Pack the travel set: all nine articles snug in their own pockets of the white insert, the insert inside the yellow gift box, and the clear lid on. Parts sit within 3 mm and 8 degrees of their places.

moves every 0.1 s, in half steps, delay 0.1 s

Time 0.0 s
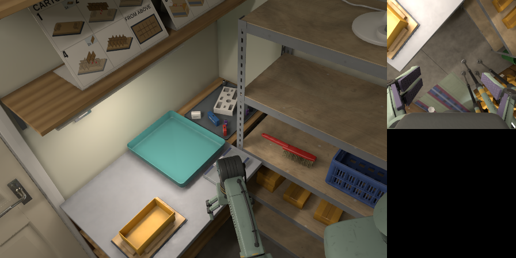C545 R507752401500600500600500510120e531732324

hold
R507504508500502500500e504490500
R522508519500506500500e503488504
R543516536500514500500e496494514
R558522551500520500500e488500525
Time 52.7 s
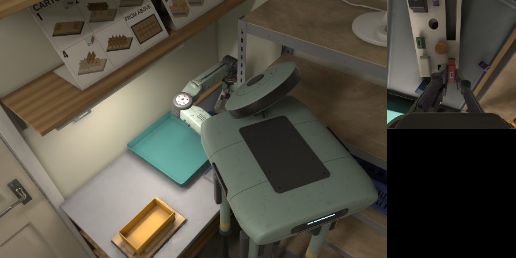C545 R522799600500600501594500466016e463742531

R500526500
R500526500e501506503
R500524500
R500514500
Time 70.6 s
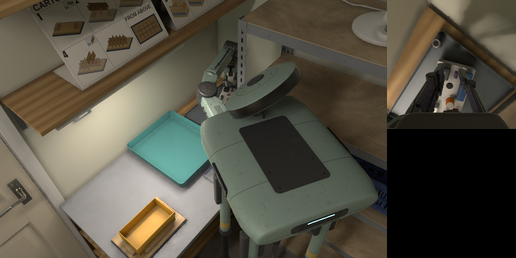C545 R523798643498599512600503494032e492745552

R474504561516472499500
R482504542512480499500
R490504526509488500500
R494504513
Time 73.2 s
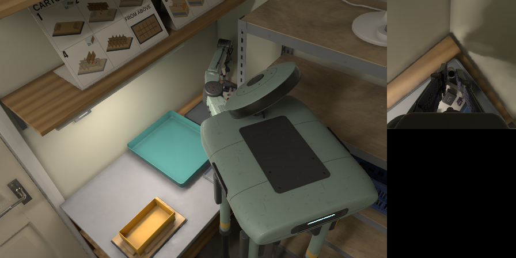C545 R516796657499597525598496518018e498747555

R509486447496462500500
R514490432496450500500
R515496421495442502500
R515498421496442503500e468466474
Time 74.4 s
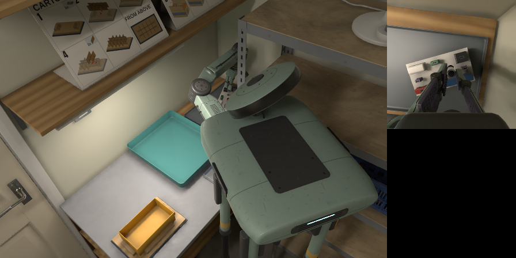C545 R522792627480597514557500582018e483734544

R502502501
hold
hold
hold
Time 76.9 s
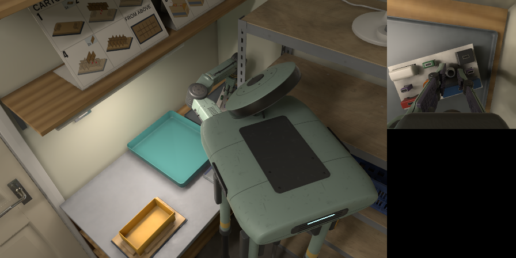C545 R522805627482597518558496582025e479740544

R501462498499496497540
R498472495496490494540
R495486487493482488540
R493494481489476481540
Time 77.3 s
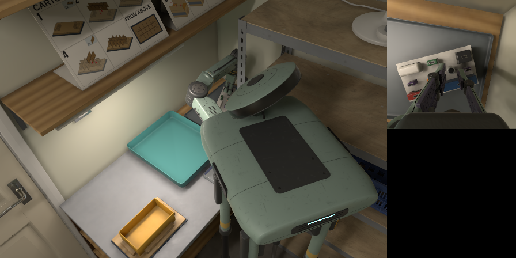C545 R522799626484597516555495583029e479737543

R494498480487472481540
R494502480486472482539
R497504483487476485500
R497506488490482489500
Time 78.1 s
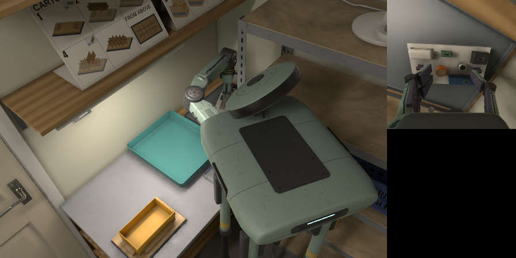C545 R521800620500600501529499596084e475742542

R500502500
hold
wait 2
R500510500e502496501
R500520500
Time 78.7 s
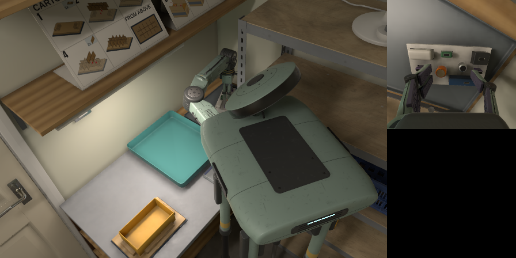C545 R521800620500600501529499596084e475742542

R500524500
R498524499
R498520499500498500500
R500514500
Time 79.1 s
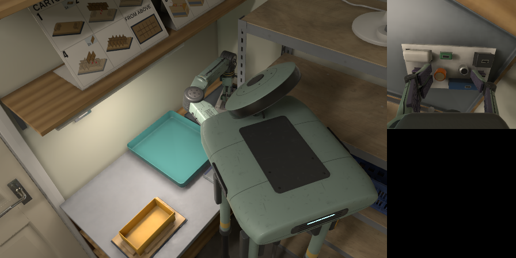C545 R520805620500600501529499596084e475744542

hold
hold
R500500500500500500478
R500502500
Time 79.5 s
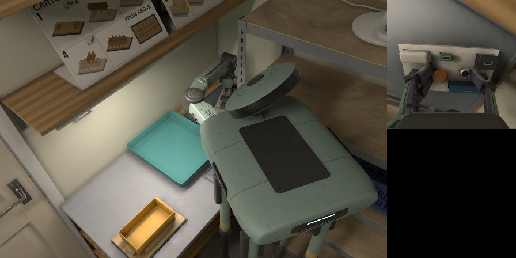C545 R520807620500600501528499596084e475745542

hold
hold
hold
hold
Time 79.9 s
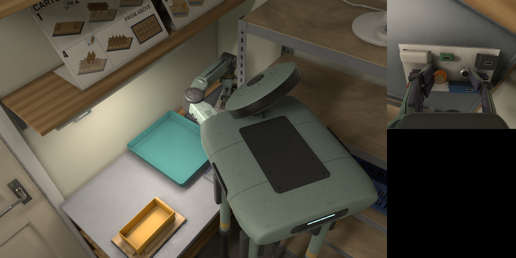C545 R520807620500600501529500596075e475745542

hold
hold
hold
hold
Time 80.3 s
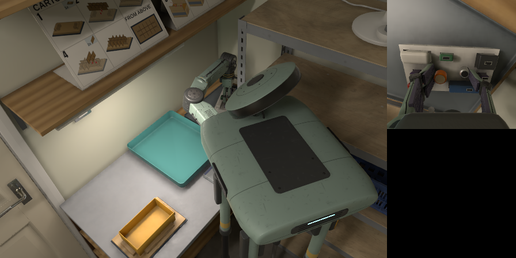C545 R520807620500600500529500596073e475745542

hold
hold
hold
hold
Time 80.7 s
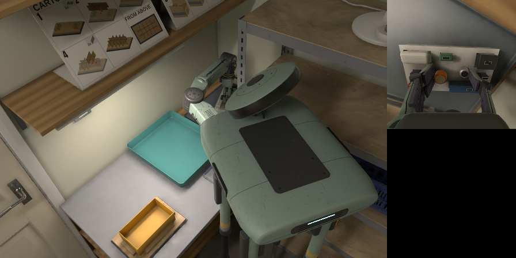C545 R520807620500600500529500596073e475745542

hold
hold
hold
hold
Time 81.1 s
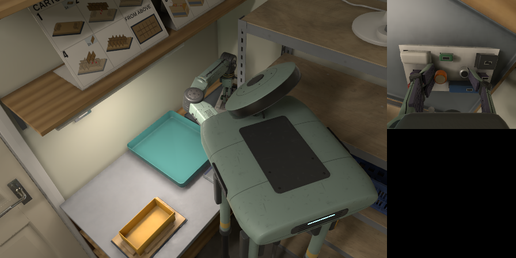C545 R520807620500600500529500596073e475745542

hold
hold
hold
hold
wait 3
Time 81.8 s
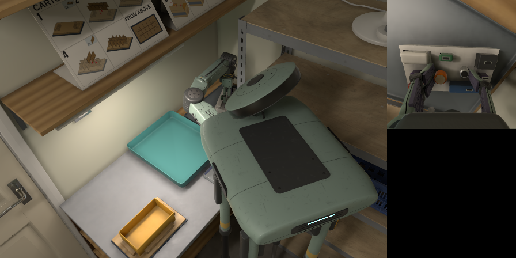C545 R520807620500600500529500596073e475745542

hold
hold
hold
hold
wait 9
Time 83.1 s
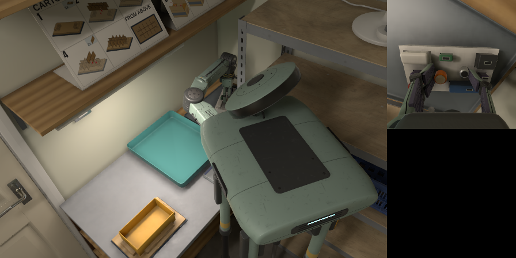C545 R520807620500600500529500596073e475745542

hold
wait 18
R500500500
R500492500
R500478500
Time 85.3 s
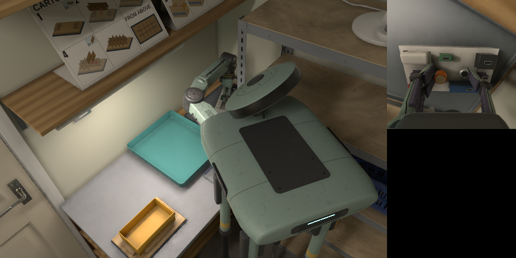C545 R520807620500600501529500596073e475745542

R500462500500500500500
R500446500
R500436500e510466498
R500434500e511464496
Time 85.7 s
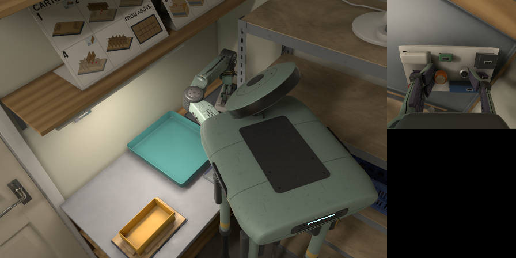C545 R520800620500600500529500596073e475742542

R501440498500502500500e509470495
R497460492500510500500
R492478485500520500500
R485488475500534500500
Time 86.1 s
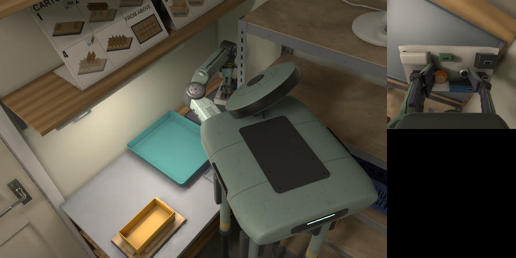C545 R520788619500600500532500595073e477736541

R482490467500546500500
R480490462500552500500e465496470
R479490459498554499500e467496471
R479490459498554499500e469500472
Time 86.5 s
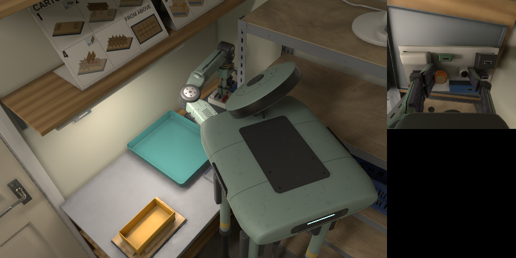C545 R517786613500600501559499581073e470736536

R480492462498554499500e469506472
R478492461500554500500e471504473
R478494461500554500500e470504470
R479494459500554500500
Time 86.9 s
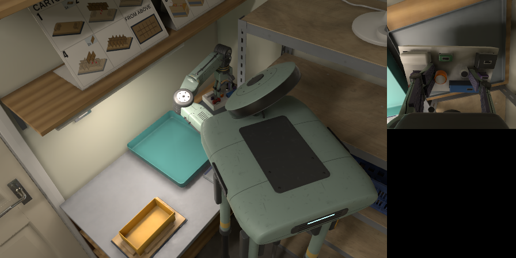C545 R512785605500600501586500551073e464736529

R480494462498554499500
R478494461497554501500
R478496461497556501500e476508471
R479496459500556500500e475506468
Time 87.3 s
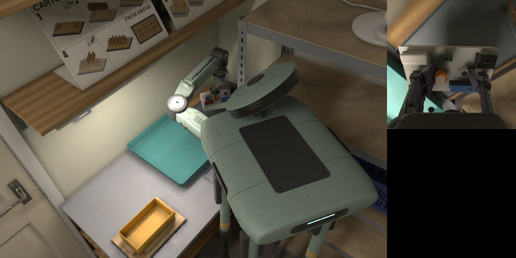C545 R508784597500600501599500513072e457738523

R479494459500554500500e474508466
R478496461498552499500e477512469
R480498462498554499500e478510467
R480496462500554500500e481488460
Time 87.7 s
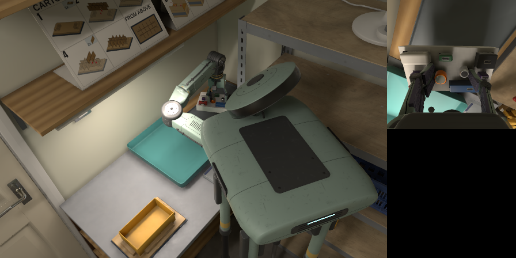C545 R503784588500600501596500472072e452740516

R479496459499554502500e482484458
R479496459499554502500e482498463
R478498461498554499500e480514466
R478498461498554499500e482506463
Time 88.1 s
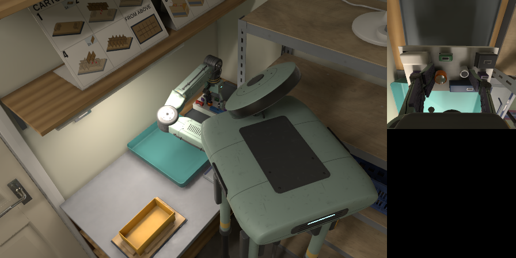C545 R499783579499600501577501436072e447740507

R478498461498554499500e486486456
R480498462499554502500e486490456
R480498462500554500500e486504460
R480500462500554500500e488494455
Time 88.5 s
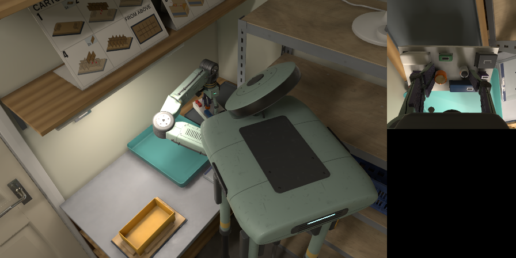C545 R495784571500600501546501411072e444739498

R478498461500556500500e489492453
R479498459499554502500e490502460
R479498459497554501500e490498456
R478500461498554499500e494492453
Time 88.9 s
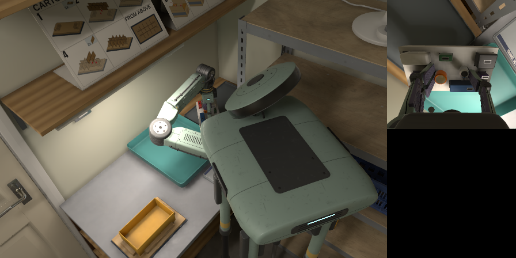C545 R490784563500600501506501400072e441740489

R478498461500554500500e493502455
R478498461500554500500e494506457
R480500462499552502500e498492453
R480500462499554502500e497498454
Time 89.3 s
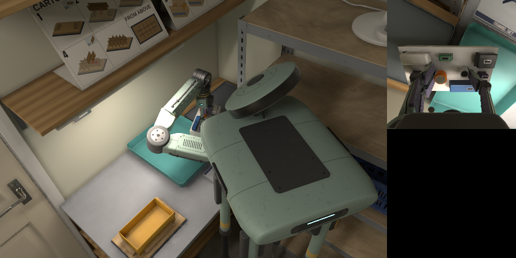C545 R486784555500600501466501406072e439740478

R478498461500554500500e496512456
R478498461498554499500e499500451
R478500461497554501500e502494453
R480500462499554502500e502500453
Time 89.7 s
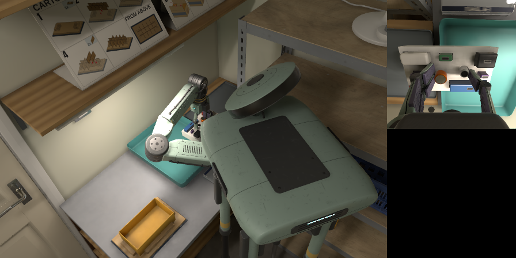C545 R481784546500600501432501426072e439741468

R481500465500550500500e506494450
R489498477500532500500e506488468
Re503490488
R500498500
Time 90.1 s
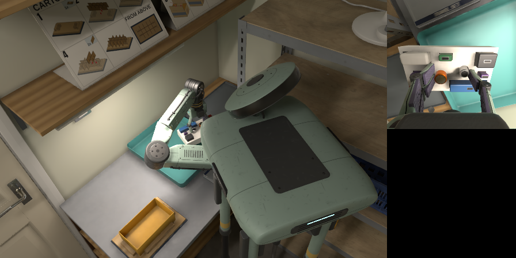C545 R478785539500600500412500453072e440740459

hold
hold
R493498486500518500500
R487498476500534500500e503506470
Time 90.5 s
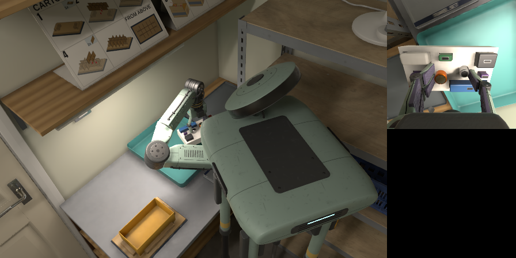C545 R478785539500600500411500454072e440739459

R487498476500532500500e507492466
R492498483500520500500e509484476
R495500491500510500500e506492487
R497498496500506500500
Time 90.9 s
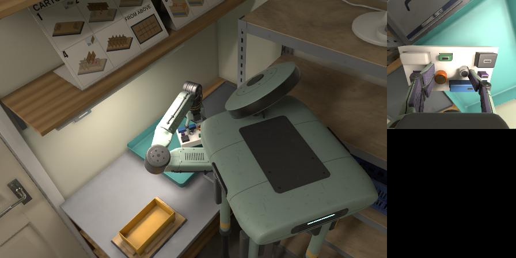C545 R476785535500600500404500473072e441739453

R500498500
hold
hold
hold
hold
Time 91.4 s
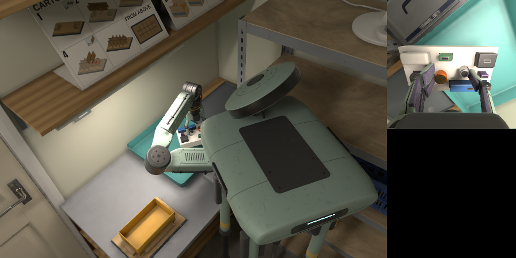C545 R475785534500600500403500475072e441739452

hold
B498500502
B497501505
B496501508
B495501510
B494502512
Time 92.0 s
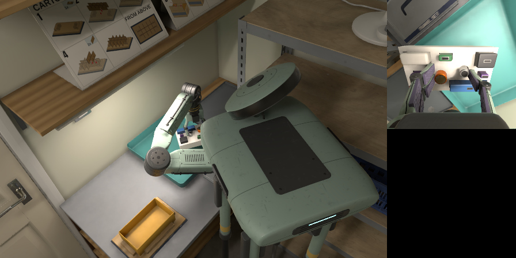C545 R474785532500600500403500474072e441739450

B493502514
B493502516
B493502516
B492503517
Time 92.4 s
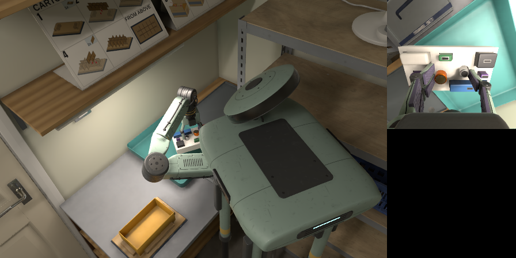C545 R469785527500600500405500470072e440739443

B492503517
B492502517
B492502516
B493502514
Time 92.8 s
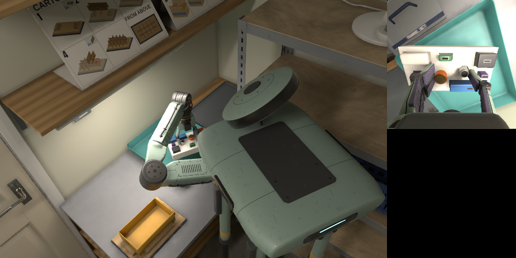C545 R464785519500600500406500466072e439739434

B494502512
B495501511
B496501509
B497501506
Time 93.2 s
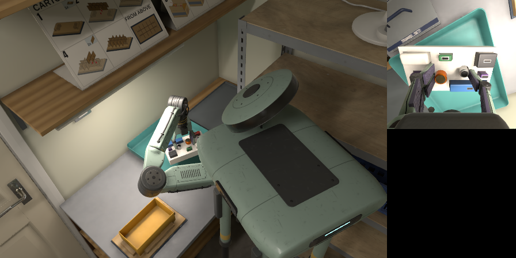C545 R460785513500600500408500462072e438739427

hold
B499500502
B499500503
B498501505
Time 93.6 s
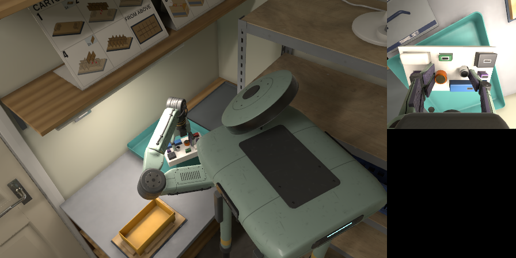C545 R459785511500600500408500461072e438739425

B496501508
B495502511
B494502513
B493502514
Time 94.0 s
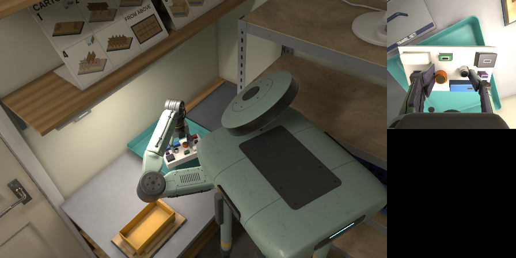C545 R457785508500600500409500459072e438739421

B492502515
B492502516
B492502517
B492503517
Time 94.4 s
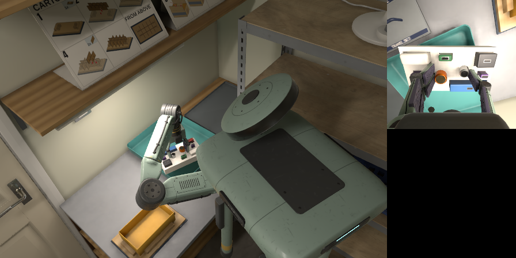C545 R453785501500600500411500455072e438739413

B492503517
B493502515
B494501513
B494501512
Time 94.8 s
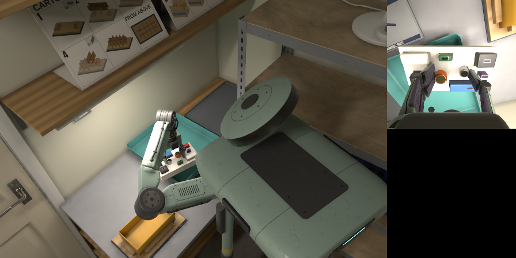C545 R449785493500600500413500450072e438739404

B495502510
B497502507
B498501504
hold
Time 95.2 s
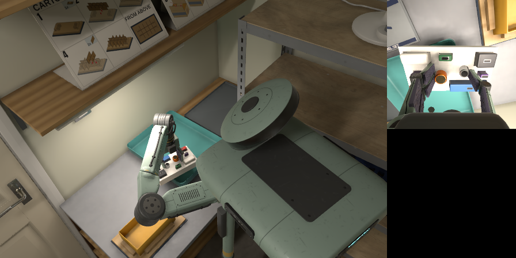C545 R447785487500600500415500448072e439739399

B499500502
B498500504
B497501507
B495502510
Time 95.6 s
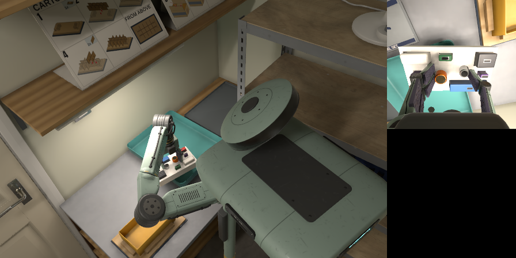C545 R447785486500600500415500447072e439739397

B494502512
B493502514
B493502516
B492502517
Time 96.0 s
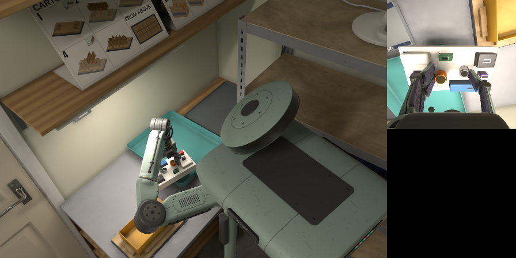C545 R444785480500600500417500444072e440739391

B492502517
B492502517
B492502516
B493502515
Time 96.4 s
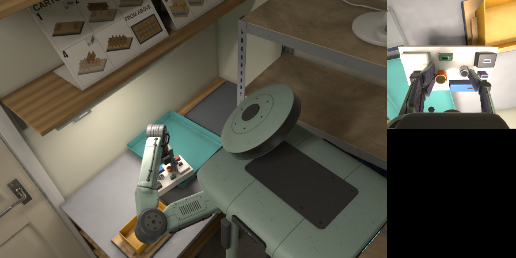C545 R441785472500600500420500440072e441739383

B493502514
B494502512
B495502510
B497501508
